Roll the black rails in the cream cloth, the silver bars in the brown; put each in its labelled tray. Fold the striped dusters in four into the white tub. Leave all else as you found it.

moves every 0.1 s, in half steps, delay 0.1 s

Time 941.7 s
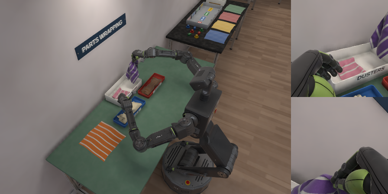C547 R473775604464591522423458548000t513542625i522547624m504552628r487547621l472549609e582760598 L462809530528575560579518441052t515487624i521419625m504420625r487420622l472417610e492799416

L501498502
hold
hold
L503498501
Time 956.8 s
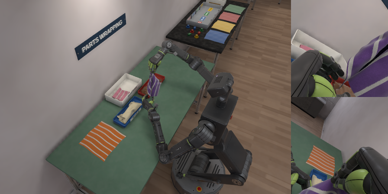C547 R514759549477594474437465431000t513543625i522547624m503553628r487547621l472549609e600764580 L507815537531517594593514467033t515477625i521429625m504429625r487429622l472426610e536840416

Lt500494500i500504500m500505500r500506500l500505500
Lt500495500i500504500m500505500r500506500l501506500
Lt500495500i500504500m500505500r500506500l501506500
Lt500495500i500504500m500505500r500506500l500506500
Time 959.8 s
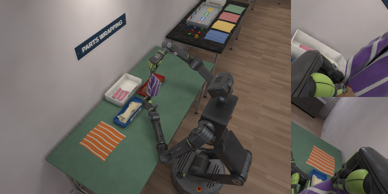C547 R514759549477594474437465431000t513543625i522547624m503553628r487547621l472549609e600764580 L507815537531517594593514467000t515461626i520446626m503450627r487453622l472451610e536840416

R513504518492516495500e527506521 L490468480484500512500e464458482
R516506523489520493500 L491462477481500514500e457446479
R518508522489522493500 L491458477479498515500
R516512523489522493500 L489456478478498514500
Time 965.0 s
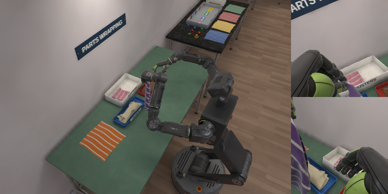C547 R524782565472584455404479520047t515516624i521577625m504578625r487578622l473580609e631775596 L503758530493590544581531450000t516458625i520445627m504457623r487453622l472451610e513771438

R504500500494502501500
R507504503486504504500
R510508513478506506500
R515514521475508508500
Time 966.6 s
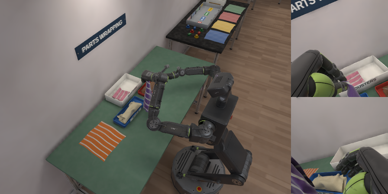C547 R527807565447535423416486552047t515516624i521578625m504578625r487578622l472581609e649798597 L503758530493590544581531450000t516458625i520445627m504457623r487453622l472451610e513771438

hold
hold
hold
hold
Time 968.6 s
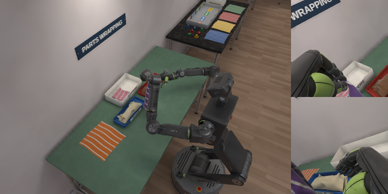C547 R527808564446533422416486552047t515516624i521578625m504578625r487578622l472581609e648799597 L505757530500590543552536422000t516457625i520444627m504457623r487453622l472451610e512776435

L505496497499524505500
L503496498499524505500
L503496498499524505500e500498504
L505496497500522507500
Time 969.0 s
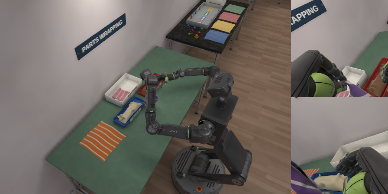C547 R527808564446533422416486552047t515516624i521578625m504578625r487578622l472581609e648799597 L505757530505591542535538414000t516457625i520444627m504457623r487453622l472451610e512777435

L505496497500522507500
L503496498499524505500
L502496496499524505500
L505496497500524507500
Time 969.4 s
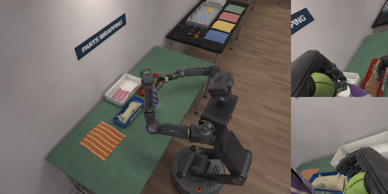C547 R527808564446533423416486552047t515516624i521578625m504578625r487578622l472581609e648799597 L506756530507591540517538409000t516457625i520444627m504457623r487453622l472451610e512777437

L505496497500524507500
L503496498499522505500
L503496498499522505500
L505496497499524505500
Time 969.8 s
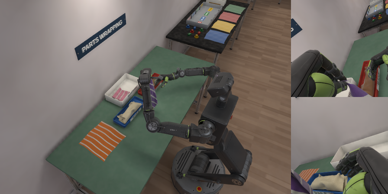C547 R527808564446533422416486552047t515516624i521578625m504578625r487578622l472581609e648799597 L507756530510592538499538407000t516457625i520444627m504457623r487453622l472451610e512776440

L504496495497524507500
L505496497500524507500
L505496497500524507500
L503496498499522505500
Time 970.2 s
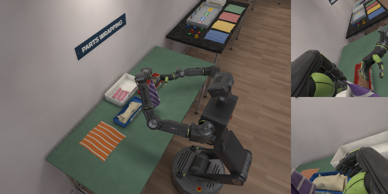C547 R527808564446533422416486552047t515516624i521578625m504578625r487578622l472581609e648799597 L508756530512593535480536409000t516456625i520444627m504457623r487453622l472451610e513774444

L503496498499518505500
L502496496499512503500
hold
hold
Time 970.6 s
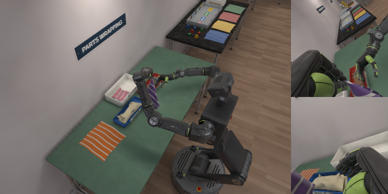C547 R527808564446533422416486552047t515516624i521578625m504578625r487578622l472581609e648799597 L508755530513594532466535412000t516456625i520444627m504457623r487453622l472451610e515772447

hold
hold
hold
L500500496
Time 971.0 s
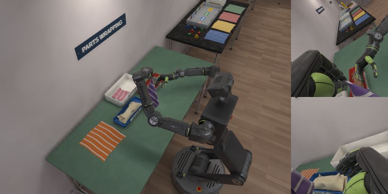C547 R527808564446533422416486552047t515516624i521578625m504578625r487578622l472581609e649799597 L508755529513594532466535413000t516456625i520444627m504457623r487453622l472451610e515772447

hold
hold
hold
hold
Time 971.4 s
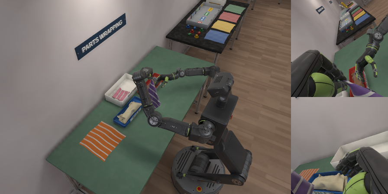C547 R527808564446533422416486552047t515516624i521578625m504578625r487578622l472581609e649799597 L508755529513594532466535413000t516456625i520444627m504457623r487453622l472451610e515772447

hold
hold
hold
hold
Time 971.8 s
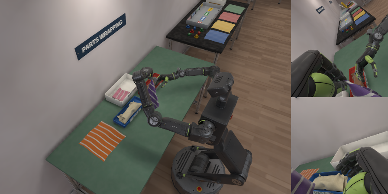C547 R527808564446533422416486552047t515516624i521578625m504578625r487578622l472581609e649799597 L508755529513594532466535413000t516456625i520444627m504457623r487453622l472451610e515772447

hold
hold
hold
hold
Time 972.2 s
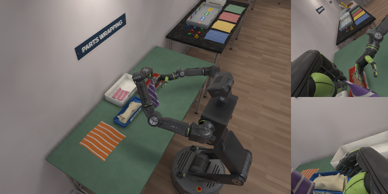C547 R527808564446533422416486552047t515516624i521578625m504578625r487578622l472581609e648799597 L508755529513594532466535413000t516456625i520444627m504457623r487453622l472451610e515772447

hold
hold
hold
hold
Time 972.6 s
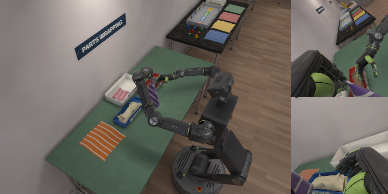C547 R527808564446533422416486552047t515516624i521578625m504578625r487578622l472581609e648799597 L508755529513594532466535413000t516456625i520444627m504457623r487453622l472451610e515772447

hold
hold
hold
hold
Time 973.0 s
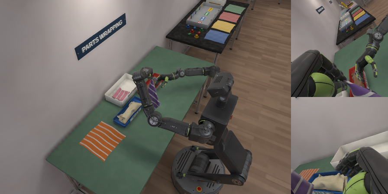C547 R527808564446533422416486552047t515516624i521578625m504578625r487578622l472581609e648799597 L508755529513594532466535413000t516456625i520444627m504457623r487453622l472451610e515772447

hold
hold
hold
hold
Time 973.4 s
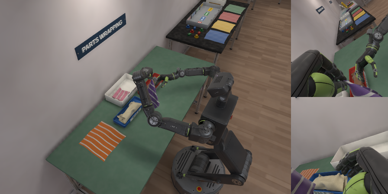C547 R527808564446533422416486552047t515516624i521578625m504578625r487578622l472581609e649799597 L508755529513594532466535413000t516456625i520444627m504457623r487453622l472451610e515772447

hold
hold
hold
hold
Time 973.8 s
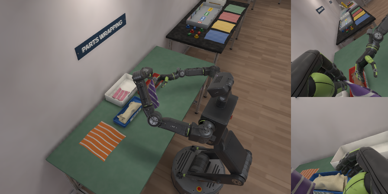C547 R527808564446533422416486552047t515516624i521578625m504578625r487578622l472581609e649799597 L508755529513594532466535413000t516456625i520444627m504457623r487453622l472451610e515772447

hold
hold
hold
hold
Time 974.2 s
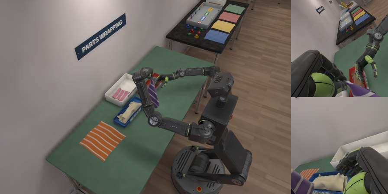C547 R527808564446533422416486552047t515516624i521578625m504578625r487578622l472581609e649799597 L508755529513594532466535413000t516456625i520444627m504457623r487453622l472451610e515772447

hold
hold
hold
hold
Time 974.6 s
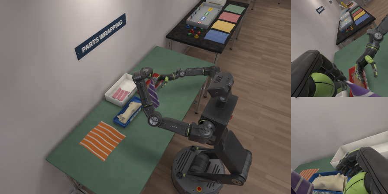C547 R527808564446533422416486552047t515516624i521578625m504578625r487578622l472581609e649799597 L508755529513594532466535413000t516456625i520444627m504457623r487453622l472451610e515772447

R501498495500502500500t500503500i500498500m500498500r500497500l500497500 L501498497500496500500
R502500492500504500500t500505500i500495500m500495500r500495500l500494500 L502498496500490500500
R501502490498506501500t500505500r500495500l500494500 L502498496500484500500
R500500484498506504500t500505500i500495500m500495500r500495500l500495500 L502496496502480499500
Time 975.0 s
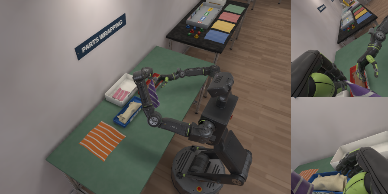C547 R527808564445533423417486553043t515518625i521576625m504576625r487576622l472578609e649797597 L508755529512594532469534411000t516456625i520444627m504457623r487453622l472451610e514772446

R500496477498504504500t500501500i501500500m500499500r500496500e488444507 L502498496502478499500
R500500484498508501500t500506499i500497500m500498500e485420509 L502498496501478497500
R500502496500512500500t500502500i500498500m500498500e488438503 L502498496501478497500e496500482
R501508495500512500500t500506499i500497500e487456498 L502498496500478500500
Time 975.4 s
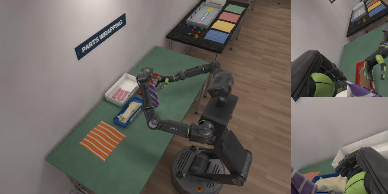C547 R527808561441530425419485557035t515522624i521572625m504572625r488571622l472573609e647787598 L508755529508594534484535408000t516456625i520444627m504457623r487453622l472451610e513774443

R501504490498508501500t500499500i500500501m499500500e486468499 L503496498500478500500e497498488
R501504486498506501500i500500501m500499500 L502498499501478497500
R499502487498508501500i500500499 L501500497501480497500
R501500486498508504500i500499499 L502498496502480499500
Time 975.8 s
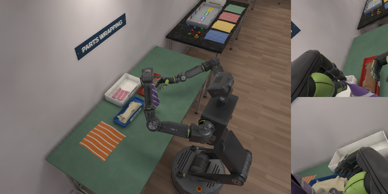C547 R526810559436529429424485563031t515525624i521570626m504570625r488570622l472573609e645779598 L508755530503594535501535406000t516456625i520444627m504457623r487453622l472451610e513774439

R501502486498508504500 L504496495502478499500
R502504487498508501500 L503496498499478498500
R500500488498508501500m500501500 L503498498499478498500
R499500487498508501500 L503498498500478500500
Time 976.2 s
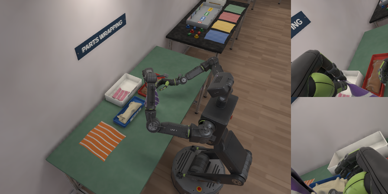C547 R526811557431527433428485568031t515524624i521569625m504569625r488570622l472573609e642777598 L508755529498593535516535408000t516456625i520444627m504457623r487453622l472451610e512773437

R499502487498508501500 L502498496502478499500
R502502487498508504500 L502496496502478499500
R501502486498506504500 L502498499499478498500
R499502487498506501500 L502498499499478498500
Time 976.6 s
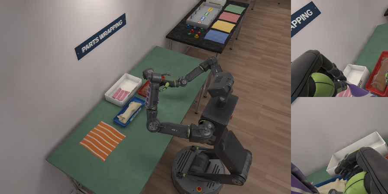C547 R526811555426524437433485573031t515524624i521569625m504570625r488570622l472573609e639776598 L508755529493593535534535413000t516456625i520444627m504457623r487453622l472451610e513771436

R500502488498508501500 L503498498502478499500
R502502487498508501500 L503496498502478499500e503484501
R501502486498508501500 L503498498499480498500
R499502487499508503500 L502498496499480498500
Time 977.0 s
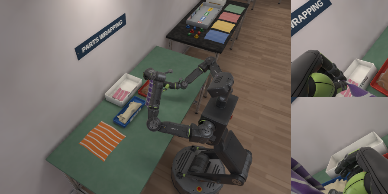C547 R525812553423523441437486577031t515524624i521569625m504570625r488570622l472573609e636776597 L509755530489593534547535419000t516456625i520444627m504457623r487453622l472451610e513769436

R501502490499506503500 L503498498502484499500
R500498493498504501500 L502498499500488500500
R501498495
hold
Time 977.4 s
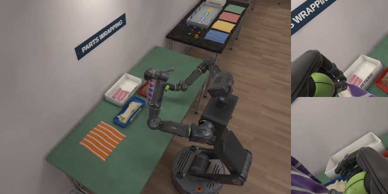C547 R525813551420521444441486580031t515524624i521569625m504570625r488570622l472573609e634777597 L509755530485594532557535426000t516456625i520444627m504457623r487453622l472451610e513767438

hold
hold
hold
hold
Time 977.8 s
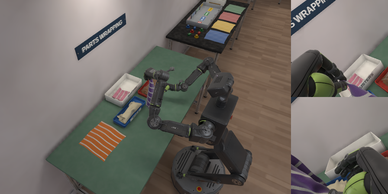C547 R525813551420521444441486580031t515524624i521569625m504570625r488570622l472573609e633777597 L509755530485594532558534426000t516456625i520444627m504457623r487453622l472451610e514767438

hold
hold
hold
hold
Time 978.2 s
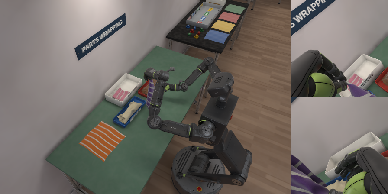C547 R525813551420521444441486580031t515524624i521569625m504570625r488570622l472573609e633777597 L509755530485594532557534426000t516456625i520444627m504457623r487453622l472451610e514767438

hold
hold
hold
hold
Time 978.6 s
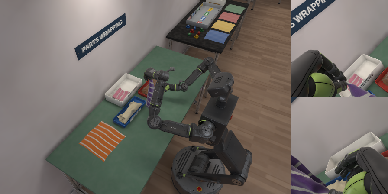C547 R525813551420521444441486580031t515524624i521569625m504570625r488570622l472573609e633777597 L509755530485594532557534426000t516456625i520444627m504457623r487453622l472451610e514767438

R496498498500502500500
R492498495499504498500
R487500494498504497500
R484500493498506497500
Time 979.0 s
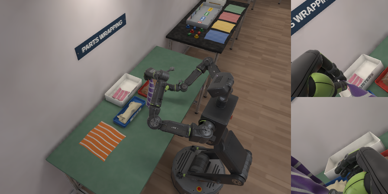C547 R524813551419521446443487581031t515524624i521569625m504570625r488570622l472573609e632777597 L509755530485594532557534426000t516456625i520444627m504457623r487453622l472451610e514767438

R484502493498506497500
R484500493499506494500
R488500496500506496500
R492498495499504498500
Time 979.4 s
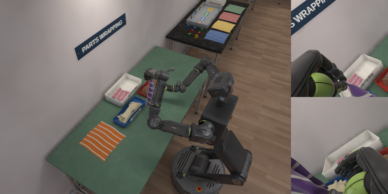C547 R520814550417524449446490583031t515524624i521569625m504570625r487570622l472573609e627775595 L508755530485594532558534426000t516456625i520444627m504457623r487453622l472451610e514767438

hold
R501498497
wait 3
R496498498502498499500
R493498500
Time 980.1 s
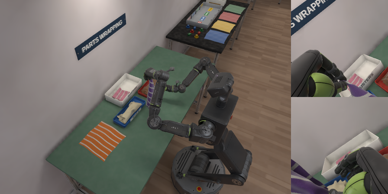C547 R519814550417524450447491584031t515524624i521569625m504570625r487570622l472573609e625775595 L509755529485594532557534426000t516456625i520444627m504457623r487453622l472451610e514767438

R488498500501496497500e490490495
R487498501501494497500
R487498498501494497500
R489496497502496496500
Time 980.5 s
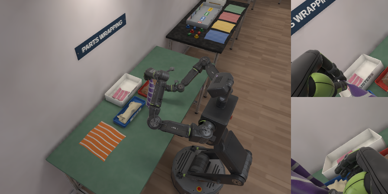C547 R517814550419526447444491582031t515524624i521569625m504570625r487570622l472573609e624773594 L508755529485594532558534426000t516456625i520444627m504457623r487453622l472451610e514767438

R488496496503496498500
R489498493502496499500
R489498490
R489498490
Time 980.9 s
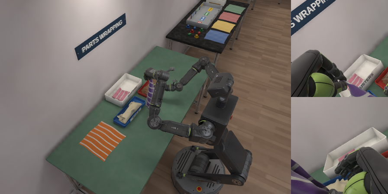C547 R514814549421528445441491580031t515524624i521569625m504570625r487570622l472573609e622772593 L509755529485594532557534426000t516456625i520444627m504457623r487453622l472451610e514767438

R489498490
R490498487
R491498489
R491498489
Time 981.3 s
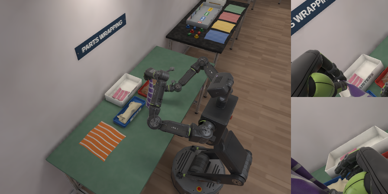C547 R511814547421528445441491580031t515524624i521569625m504570625r487570622l472573609e619772592 L508755529485594532557534426000t516456625i520444627m504457623r487453622l472451610e514767438

R491496489e484492493
R491496489e479490489
R492498491e482488490
R496500493e490494495
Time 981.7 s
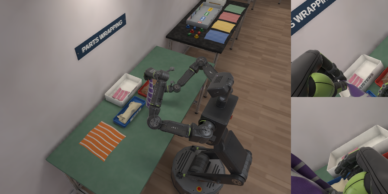C547 R509814545421528445441491580031t515524624i521569625m504570625r487570622l472573609e615771591 L509755529485594532557534426000t516456625i520444627m504457623r487453622l472451610e513767438

Re492496495
hold
hold
hold
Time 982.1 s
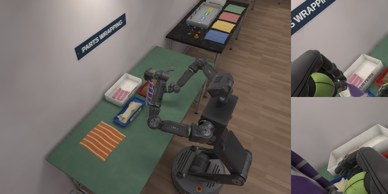C547 R508815544421528445441491580031t515524624i521569625m504570625r487570622l472573609e614770590 L508755529485594532557534426000t516456625i520444627m504457623r487453622l472451610e514767438

hold
hold
hold
hold
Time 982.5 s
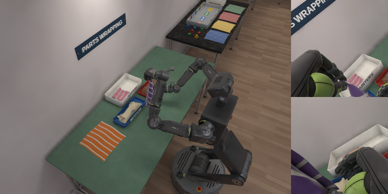C547 R508814544421528445441491580031t515524624i521569625m504570625r487570622l472573609e614770590 L508755529485594532557534426000t516456625i520444627m504457623r487453622l472451610e514767438

hold
hold
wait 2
R501496497t500504500i500496500m500495500r500495500l500495500
hold
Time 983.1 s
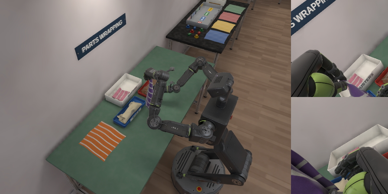C547 R508814544421528445441491580031t515524624i521569625m504570625r487570622l472573609e614770590 L508755529485594532557534426000t516456625i520444627m504457623r487453622l472451610e514767438

R498498497i500496500m500495500r500494500l500495500
R496498498t500503500i500496500m500495500r500494500l500495500
R496498498t500503500i500496500m500495500r500494500l500495500
R498498497t500503500i500496500m500495500r500494500l500495500e492494495
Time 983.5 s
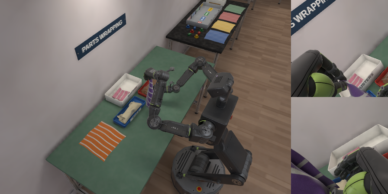C547 R507814544421528445441491580022t515528624i521565625m504564625r487564622l472567609e613770589 L508755529485594532557534426000t516456625i520444627m504457623r487453622l472451610e514767438

R498498497t500504500i500496500m500495500r500494500l500495500e492492495
R498496497i500496500m500495500r500494500l500495500e492498495
R498498497t500504500i500496500m500495500r500494500l501495500e492498495
Rt500504500i500495500m500495500r500494500l501495500
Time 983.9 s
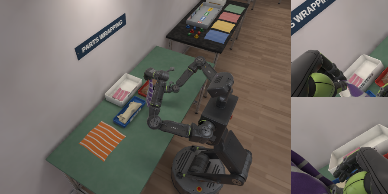C547 R506814544421528445441491580011t515532624i521559625m504557625r487555622l472560609e612768588 L508755529485594532557534426000t516456625i520444627m504457623r487453622l472451610e514767438

Rt500504500i500495500m500495500r500494500l500495500
R502498499t500504500i500495500m500495500r500494499l500495500
Rt499504500i500495500m500495500l500495500
Rt499504500i500495500m500495500l500495500
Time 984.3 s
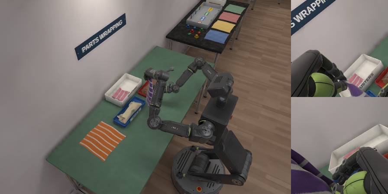C547 R506814543421528445441491580002t516536624i521554625m504552626r487549622l472554609e611768588 L508755529485594532558534426000t516456625i520444627m504457623r487453622l472451610e514767438

Rt500504500i500495499l500496500
Rt500504500i500495498
Rt500505500i500496499m500498499
Rt500506499
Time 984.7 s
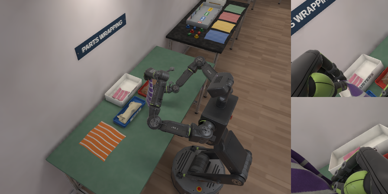C547 R506814543421528445441491580000t515539625i521550625m504548626r487547621l472549609e611768588 L508755529485594532557534426000t516456625i520444627m504457623r487453622l472451610e514767438

Rt500507499
Rt500507499
Rt501508498i499496499m500497499
Rt502514495i499492497m500495498
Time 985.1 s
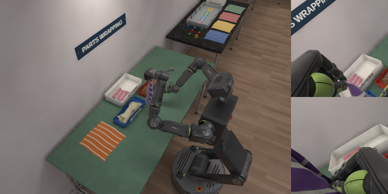C547 R506814543421528445441491580000t514541625i522550626m504548626r487547621l472549609e611768588 L508755529485594532557534426000t516456625i520444627m504457623r487453622l472451610e514767438

Rt502520492i498488496m501494497
hold
hold
hold
